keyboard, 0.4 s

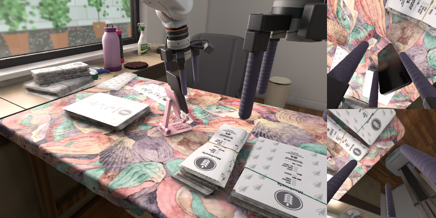R 174 131 305, 0 100 0, 84 0 -54, 116. L 71 237 701, 18 97 15, -1 15 -99, 86. Camera 414, 1 43 90, 100 -2 0

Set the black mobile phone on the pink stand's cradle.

R> w1 L> a4 f22 w6 x9
